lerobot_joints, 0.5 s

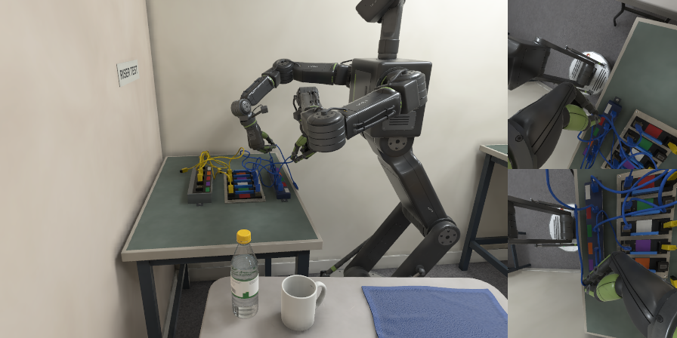R joints 95 27 -119 79 116 -88 -9, 395 -200 128, -67 -57 -48, 12 56 -82, 0, tips 15 36 125, 24 48 125, 6 50 127, -10 42 56, -22 42 51. L joints 74 33 -81 129 82 -94 -111, 333 63 161, 51 -33 -80, 75 -29 60, 0, tips 15 -38 126, 18 -52 126, 6 -45 63, -10 -43 56, -22 -42 51. Torso joints 456. Base. Camera 521 1203 553, -3 -94 -35, -100 4 -1
{"right_j1.pos": 94.6, "right_j2.pos": 26.5, "right_j3.pos": -119.2, "right_j4.pos": 78.9, "right_j5.pos": 116.0, "right_j6.pos": -88.2, "right_j7.pos": -9.1, "right_grip.pos": 0, "right_thumb_x.pos": 14.6, "right_thumb_y.pos": 36.1, "right_thumb_z.pos": 125.4, "right_index_x.pos": 24.1, "right_index_y.pos": 48.2, "right_index_z.pos": 125.1, "right_middle_x.pos": 5.5, "right_middle_y.pos": 49.5, "right_middle_z.pos": 126.8, "right_ring_x.pos": -10.4, "right_ring_y.pos": 42.4, "right_ring_z.pos": 56.0, "right_little_x.pos": -22.0, "right_little_y.pos": 42.1, "right_little_z.pos": 51.0, "left_j1.pos": 73.8, "left_j2.pos": 32.7, "left_j3.pos": -80.8, "left_j4.pos": 129.5, "left_j5.pos": 81.7, "left_j6.pos": -93.6, "left_j7.pos": -110.5, "left_grip.pos": 0, "left_thumb_x.pos": 15.5, "left_thumb_y.pos": -37.7, "left_thumb_z.pos": 125.7, "left_index_x.pos": 17.5, "left_index_y.pos": -51.8, "left_index_z.pos": 125.8, "left_middle_x.pos": 6.3, "left_middle_y.pos": -44.7, "left_middle_z.pos": 62.6, "left_ring_x.pos": -9.7, "left_ring_y.pos": -42.9, "left_ring_z.pos": 55.8, "left_little_x.pos": -21.8, "left_little_y.pos": -41.5, "left_little_z.pos": 51.1, "t1.pos": 456.4, "forward.pos": 0.0, "left.pos": 0.0, "turn_left.pos": 0.0}

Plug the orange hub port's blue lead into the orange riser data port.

{"right_j1.pos": 94.6, "right_j2.pos": 26.5, "right_j3.pos": -119.2, "right_j4.pos": 78.8, "right_j5.pos": 116.0, "right_j6.pos": -88.2, "right_j7.pos": -9.2, "right_grip.pos": 0, "right_thumb_x.pos": 16.6, "right_thumb_y.pos": 56.0, "right_thumb_z.pos": 118.5, "right_index_x.pos": 21.7, "right_index_y.pos": 41.3, "right_index_z.pos": 122.6, "right_middle_x.pos": 5.0, "right_middle_y.pos": 38.7, "right_middle_z.pos": 121.0, "right_ring_x.pos": -10.1, "right_ring_y.pos": 42.1, "right_ring_z.pos": 56.2, "right_little_x.pos": -21.3, "right_little_y.pos": 41.2, "right_little_z.pos": 51.5, "left_j1.pos": 73.1, "left_j2.pos": 37.2, "left_j3.pos": -81.1, "left_j4.pos": 130.4, "left_j5.pos": 81.5, "left_j6.pos": -92.9, "left_j7.pos": -116.7, "left_grip.pos": 0, "left_thumb_x.pos": 15.7, "left_thumb_y.pos": -55.1, "left_thumb_z.pos": 119.8, "left_index_x.pos": 19.3, "left_index_y.pos": -36.3, "left_index_z.pos": 119.9, "left_middle_x.pos": 6.3, "left_middle_y.pos": -44.4, "left_middle_z.pos": 63.2, "left_ring_x.pos": -9.8, "left_ring_y.pos": -43.2, "left_ring_z.pos": 55.6, "left_little_x.pos": -21.2, "left_little_y.pos": -40.7, "left_little_z.pos": 51.5, "t1.pos": 456.4, "forward.pos": -0.3, "left.pos": 0.1, "turn_left.pos": 0.0}
